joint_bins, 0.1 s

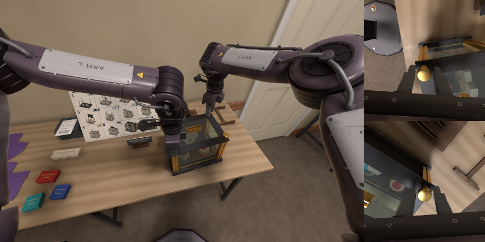R joints 113 2 -134 54 -67 43 -97, 632 -105 205, 0 0 -100, 85 -52 0, 32. L joints 120 21 -112 112 -70 22 95, 415 50 202, 0 0 -100, 99 10 0, 32. Torso joints 750. Base. Head 3 46. Camera 138 4 642, 69 4 -72, 5 -100 0

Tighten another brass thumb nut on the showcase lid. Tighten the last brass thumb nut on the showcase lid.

129 128 127 128 128 129 85 75 130 127 126 128 129 129 172 75 127 128 128 128 128 128
